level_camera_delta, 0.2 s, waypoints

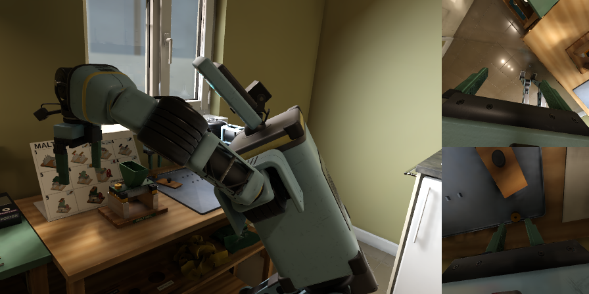R -296 558 1517, 0 100 0, -70 0 -71, 40. L -317 289 719, 0 100 0, 23 0 97, 110. Base. Camera 627, 2 28 96, 100 -7 0

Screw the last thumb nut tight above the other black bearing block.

R500518500500499500500 L500500500 B500500500
